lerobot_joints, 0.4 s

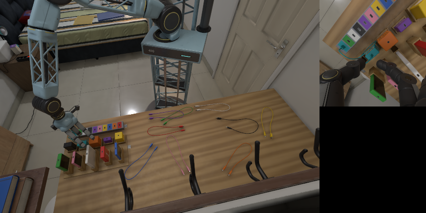R joints 47 61 22 90 -36 35 -78, 673 -389 205, 0 -2 -100, 31 95 -2, 24, tips 0 -29 176, 30 125 157, 0 18 178, -30 125 157. Torso joints 727. Camera 904 253 1016, -54 -21 -81, -31 95 -4
{"j1.pos": 47.0, "j2.pos": 60.7, "j3.pos": 21.8, "j4.pos": 90.5, "j5.pos": -35.5, "j6.pos": 35.4, "j7.pos": -77.7, "grip.pos": 16, "thumb_x.pos": 0.0, "thumb_y.pos": -28.9, "thumb_z.pos": 176.4, "index_x.pos": 30.3, "index_y.pos": 124.6, "index_z.pos": 157.0, "middle_x.pos": 0.0, "middle_y.pos": 18.5, "middle_z.pos": 178.2, "ring_x.pos": -30.3, "ring_y.pos": 125.0, "ring_z.pos": 156.7, "t1.pos": 727.1}

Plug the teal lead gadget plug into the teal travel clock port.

{"j1.pos": 44.2, "j2.pos": 60.6, "j3.pos": 16.9, "j4.pos": 89.6, "j5.pos": -26.9, "j6.pos": 33.8, "j7.pos": -56.9, "grip.pos": 9, "thumb_x.pos": 0.0, "thumb_y.pos": -21.6, "thumb_z.pos": 175.9, "index_x.pos": 30.3, "index_y.pos": 124.5, "index_z.pos": 156.2, "middle_x.pos": 0.0, "middle_y.pos": 15.5, "middle_z.pos": 177.4, "ring_x.pos": -30.3, "ring_y.pos": 123.9, "ring_z.pos": 156.7, "t1.pos": 726.9}
